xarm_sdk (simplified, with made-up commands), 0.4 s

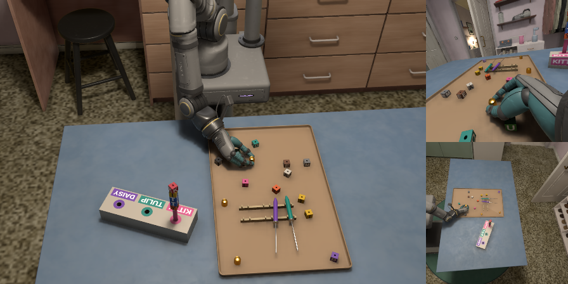R 453 89 854, 11 81 -57, 99 -13 0, 5, tips 13 27 105, 13 52 105, 6 36 62. Base. Camera 1356 -87 1852, -70 6 -71, 8 100 0
arm.set_servo_cartesian([452.7, 89.3, 854.2, 179.8, -55.0, 82.5])
arm.set_gripper_position(55)
arm.move_thumb(13.3, 26.6, 104.5)
arm.move_index(13.0, 52.5, 105.3)
arm.move_middle(5.7, 36.4, 61.7)
base.move(0.0, 0.0, 0.0)

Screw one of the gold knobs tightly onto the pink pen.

arm.set_servo_cartesian([452.8, 89.2, 854.2, 179.7, -55.0, 82.5])
arm.set_gripper_position(0)
arm.move_thumb(13.7, 35.1, 101.9)
arm.move_index(14.3, 43.8, 102.6)
arm.move_middle(5.7, 36.4, 59.7)
